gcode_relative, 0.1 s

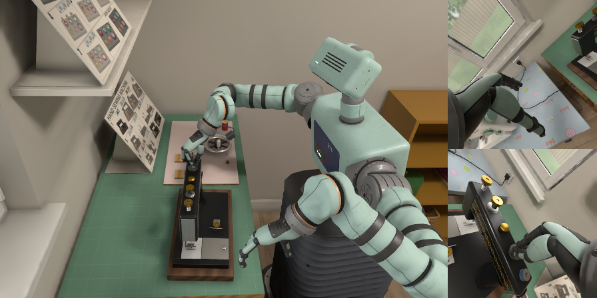R 518 -79 250, -1 0 -100, 97 25 -1, 0, tips 13 35 104, 20 38 104, 5 40 104. L 414 363 342, 0 0 -100, -100 0 0, 81, tips 13 10 103, 18 -89 104, 3 -90 105. Base. Camera 604 809 966, -16 -79 -59, -98 18 3

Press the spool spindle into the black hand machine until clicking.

T1 G91 G1 X-0.5 Y0.6 Z0.6
T2 G91 G1 X-0.3 Y-0.3 Z0.3
